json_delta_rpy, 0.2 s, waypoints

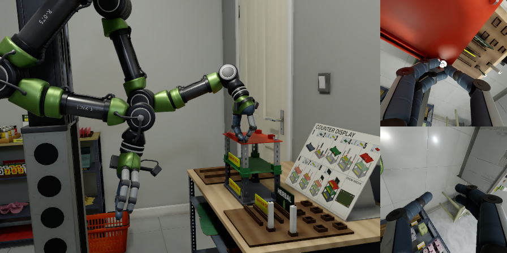R 81 -315 178, -18 -64 -75, 28 -76 58, 42, tips 0 -30 145, 12 29 146, -12 29 147. L 521 54 259, 0 0 -100, 45 -89 0, 0, tips 0 11 143, 12 -14 146, -12 1 142. Base. Camera 104 -1070 474, 19 97 -14, 98 -20 -3

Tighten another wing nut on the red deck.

{"right": {"position": {"x": 0.0, "y": 0.2, "z": 0.1}, "rotation": {"roll": 0.2, "pitch": -0.1, "yaw": -0.4}, "thumb": {"thumb_x": 0.0, "thumb_y": -0.1, "thumb_z": 0.0}, "index": {"index_x": 0.0, "index_y": -0.3, "index_z": -0.1}, "middle": {"middle_x": 0.0, "middle_y": 0.1, "middle_z": -0.1}}, "left": {"position": {"x": -0.2, "y": 0.7, "z": 1.5}, "rotation": {"roll": -0.4, "pitch": -0.3, "yaw": -7.7}, "thumb": {"thumb_x": 0.0, "thumb_y": -22.5, "thumb_z": -13.1}, "index": {"index_x": 0.0, "index_y": 22.8, "index_z": -10.5}, "middle": {"middle_x": 0.0, "middle_y": 11.0, "middle_z": -6.4}}, "base": {"forward": -0.4, "left": 0.1, "turn_left": 0.0}}
